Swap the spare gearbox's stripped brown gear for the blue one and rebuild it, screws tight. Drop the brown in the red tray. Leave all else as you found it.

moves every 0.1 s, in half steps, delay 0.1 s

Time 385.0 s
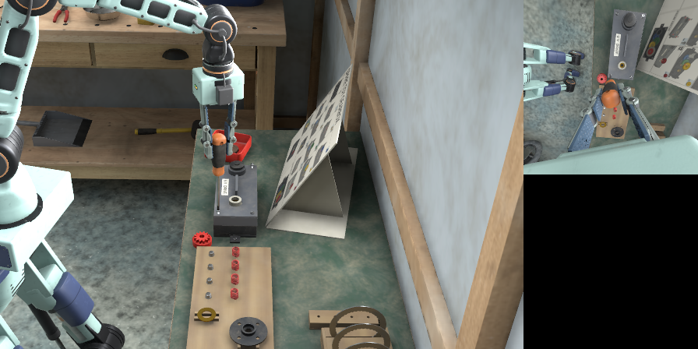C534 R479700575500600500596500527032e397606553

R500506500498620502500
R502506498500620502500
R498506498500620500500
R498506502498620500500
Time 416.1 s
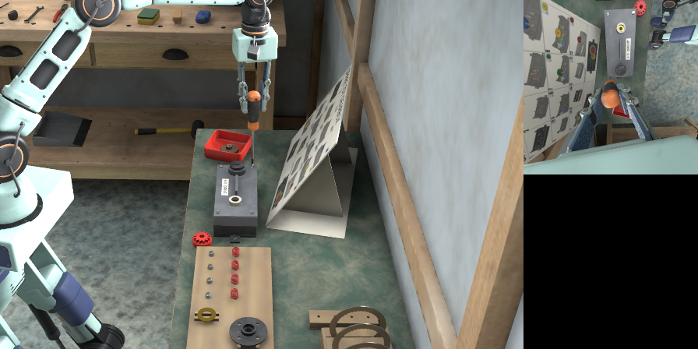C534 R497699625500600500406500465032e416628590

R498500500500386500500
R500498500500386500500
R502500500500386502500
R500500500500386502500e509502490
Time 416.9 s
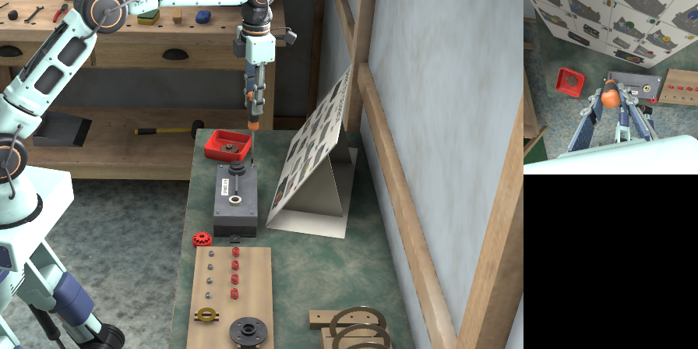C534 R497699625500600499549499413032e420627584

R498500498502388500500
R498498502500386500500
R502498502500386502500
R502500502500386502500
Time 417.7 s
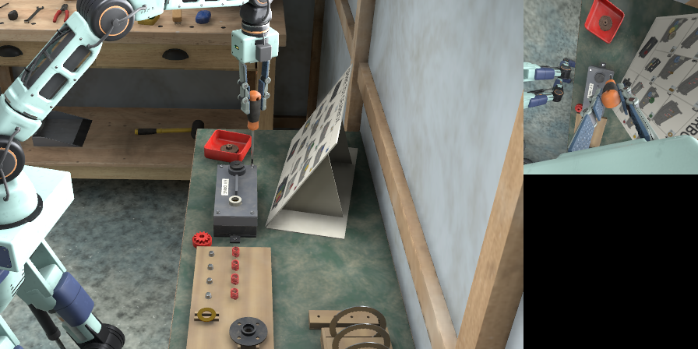C534 R497699625501600499580500559032e423627577

R502502498502392502500
R500500498502434500500
hold
hold
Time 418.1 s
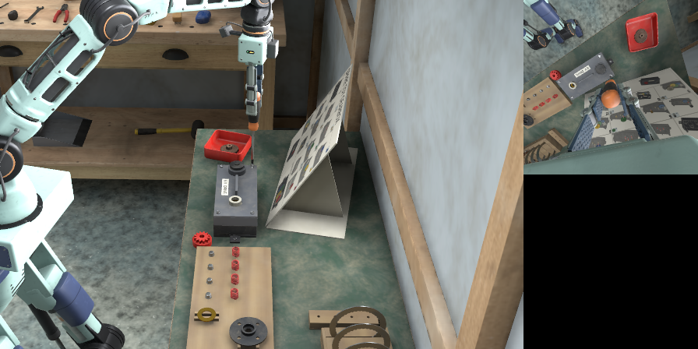C534 R497700625500600500522500598032e425628574

R498498500500500500500
hold
R498500500
R500506500
R500510500500504500500
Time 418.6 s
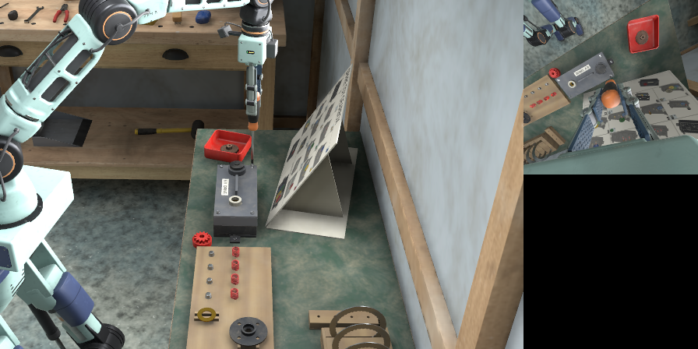C534 R497700625501600500520500598032e425627574

R500510500500524500500
R500508504498550500500
R500508504498582500500
R500508500500606500500
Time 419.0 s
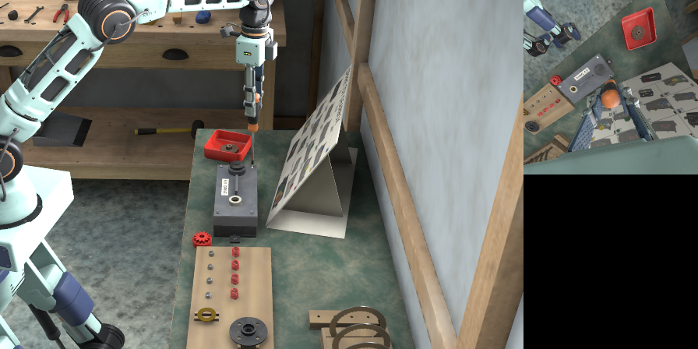C534 R497700625501600500538500592032e425627575

R500508496502620500500
R500508498500622500500
R500508502498620500500
R500508502498620500500
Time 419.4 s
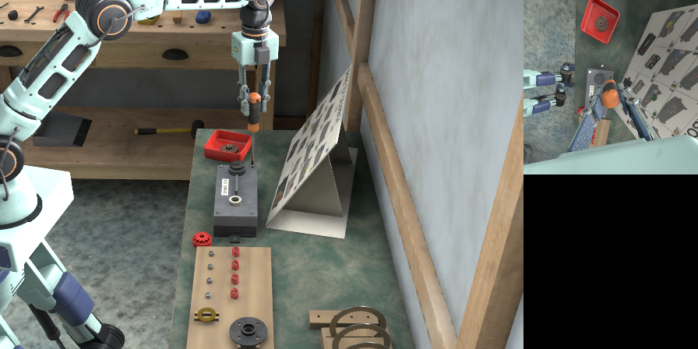C534 R497700625501600500594499533032e423626577

R498508498500622500500e489502525
R498508498500622500500e489502523
R500508498500620502500e493504520
R500508498500620502500
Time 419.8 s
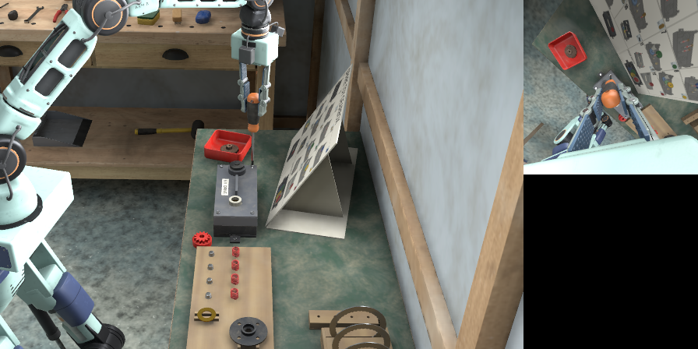C534 R497701625501600500585499447032e420626581

R500508502498620502500
R496508502498622500500
R498508502498622500500
R498508500500620500500
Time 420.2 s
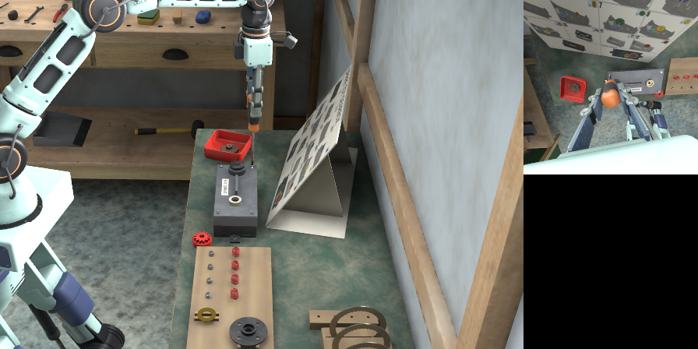C534 R497701625501600499512499401032e418627585

R498508502500620500500
R498508500500620500500
R500508500500620500500
R500508500500622500500
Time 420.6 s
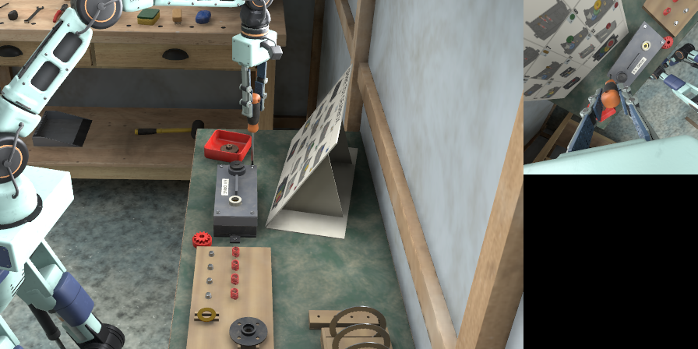C534 R497701625501600499430500429032e416628589

R498508500500620500500
R500506504498612500500e491512522
R500498504498570500500
R500492502498518500500
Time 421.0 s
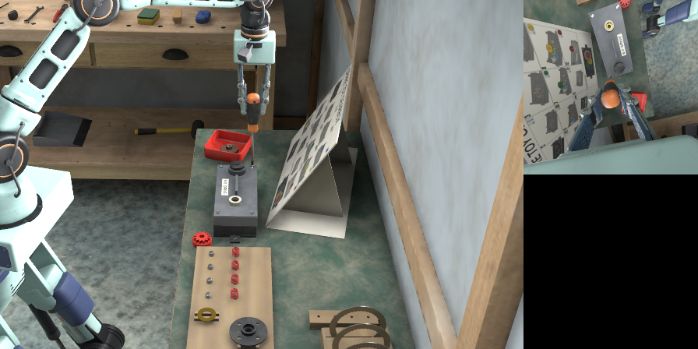C534 R497701625501600500400501509032e415629593

R498490500500458500500
R502494496502410502500
R502498496502390502500
R500500500500386502500
